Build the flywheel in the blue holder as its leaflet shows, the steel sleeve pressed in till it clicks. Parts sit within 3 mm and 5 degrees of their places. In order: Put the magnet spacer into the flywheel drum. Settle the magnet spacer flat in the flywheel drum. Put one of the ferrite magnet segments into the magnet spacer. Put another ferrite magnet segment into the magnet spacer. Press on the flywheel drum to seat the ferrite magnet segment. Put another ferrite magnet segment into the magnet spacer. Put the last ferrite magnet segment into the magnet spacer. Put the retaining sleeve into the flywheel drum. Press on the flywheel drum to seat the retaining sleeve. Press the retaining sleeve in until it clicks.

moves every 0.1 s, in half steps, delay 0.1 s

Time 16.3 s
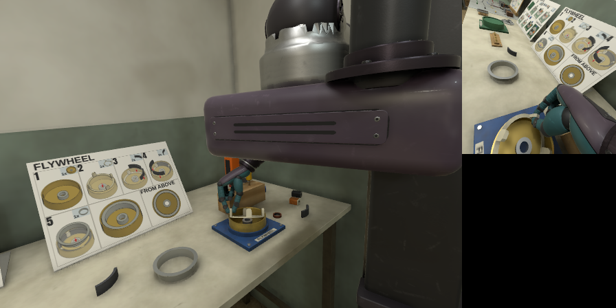C511 R497572411497597476400499506000t515537624i516555626m506544569r490540561l479540555e579454419

R500490496529508491500
R498492495530508493500t501507498m500500497l500501498
R498492495530508493500
R498494496530508493500
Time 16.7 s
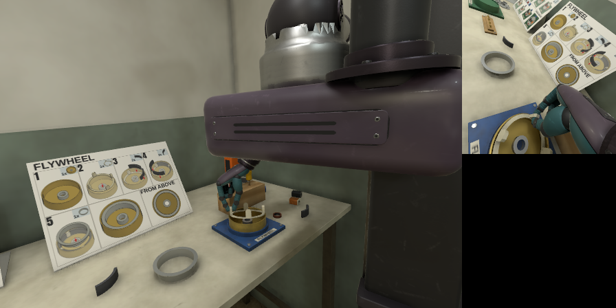C511 R497571411501600493401502511000t515537624i516555626m506544566r490541559l478541553e577449419

R500496496529508491500
R498498495527506492500
R498498496519504494500
hold
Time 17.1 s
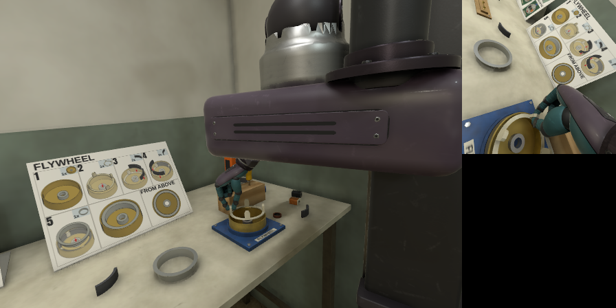C511 R497571411505600508401504515000t515537624i516555626m506544565r490541559l478541553e572447421

hold
R501500497
hold
hold
hold
